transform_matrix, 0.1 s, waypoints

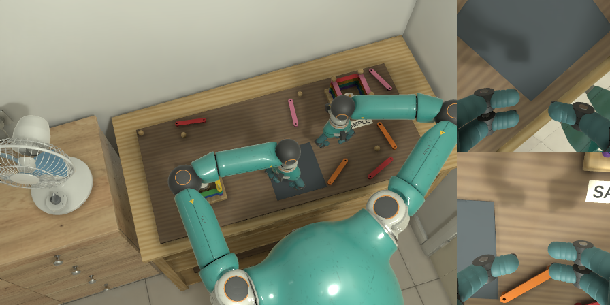R 414 -291 70, 0 0 -100, -9 -100 0, 28, tips 0 -23 130, 12 21 131, -12 22 130. L 354 -75 92, 0 0 -100, -85 -52 0, 27, tips 0 23 130, 12 -21 131, -12 -22 131. Base. Camera -129 252 1585, 40 -13 -91, -44 -90 -7
right matrix: 0.996 -0.085 0.001 0.414 -0.085 -0.996 0.004 -0.291 0.001 -0.004 -1.000 0.070; gripper: 0.028; thumb: 0.000 -0.023 0.130; index: 0.012 0.021 0.131; middle: -0.012 0.022 0.130
left matrix: 0.520 -0.854 -0.003 0.354 -0.854 -0.520 -0.002 -0.075 0.000 0.004 -1.000 0.092; gripper: 0.027; thumb: 0.000 0.023 0.130; index: 0.012 -0.021 0.131; middle: -0.012 -0.022 0.131
base: 0.000 0.000 0.000

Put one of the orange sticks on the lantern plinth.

right matrix: 0.996 -0.085 0.000 0.396 -0.085 -0.996 0.002 -0.394 0.000 -0.002 -1.000 0.065; thumb: 0.000 -0.022 0.130; index: 0.012 0.022 0.131; middle: -0.012 0.022 0.131
left matrix: 0.503 -0.864 -0.003 0.345 -0.864 -0.503 -0.010 -0.171 0.007 0.008 -1.000 0.077; thumb: 0.000 0.022 0.130; index: 0.012 -0.022 0.131; middle: -0.012 -0.021 0.131
